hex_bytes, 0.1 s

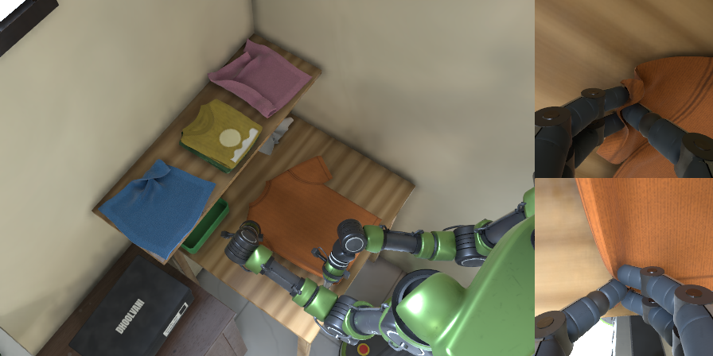R 136 1660 462, 1 100 1, 58 -1 81, 0, tips 0 -6 145, 12 4 147, -12 4 147. L -115 1650 560, 0 100 1, 17 -1 98, 0, tips 0 7 146, 12 -5 147, -12 -5 148. Base. Camera 2493, -4 90 44, 100 4 0

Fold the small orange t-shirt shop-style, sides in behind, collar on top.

800800800800800800FFF8008008008008008008008008008037FD803800800800FFF800800800800800800800800800800800800
